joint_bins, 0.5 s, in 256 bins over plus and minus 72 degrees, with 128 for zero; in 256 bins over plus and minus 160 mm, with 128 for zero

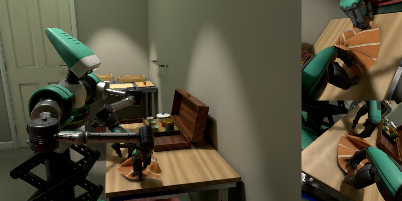R joints 102 72 -91 87 126 -88 -96, 482 -339 27, 0 0 -100, -32 95 0, 26, tips 15 26 124, 24 67 125, 6 67 125, -10 40 66, -22 39 60. L joints 98 -1 -91 108 44 -92 90, 392 -181 26, 1 0 -100, -95 31 -1, 31, tips 15 -24 124, 24 -70 125, 6 -70 125, -10 -40 66, -21 -39 60. Torso joints 135. Base. Camera 642 -1217 547, -12 96 -24, 99 11 -3

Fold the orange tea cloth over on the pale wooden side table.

125 127 128 127 128 130 126 69 128 128 128 128 128 128 128 128 128 128 128 128 128 128 128 126 128 125 127 125 130 129 83 128 128 128 128 128 128 128 128 128 128 128 128 128 128 128 128 128 128 128
